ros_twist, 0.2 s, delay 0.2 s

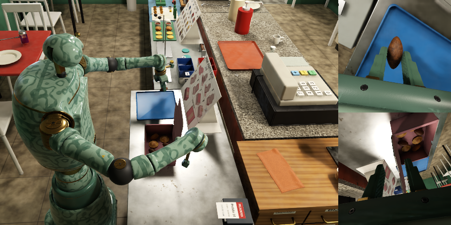R 566 -205 1064, -7 57 -82, -99 4 11, 35. L 534 469 887, 15 4 -99, 30 -95 1, 26. Base. Camera 384 -1093 2045, 9 75 -66, 99 -10 3

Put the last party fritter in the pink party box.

right_twist: {linear: {x: 0.000, y: 0.000, z: 0.000}, angular: {x: 0.00, y: 0.00, z: 0.00}}
right_gripper: {position: 0.035}
left_twist: {linear: {x: 0.000, y: 0.000, z: 0.000}, angular: {x: 0.00, y: 0.00, z: 0.00}}
left_gripper: {position: 0.023}
cmd_vel: {linear: {x: 0.000, y: 0.000}, angular: {z: 0.00}}
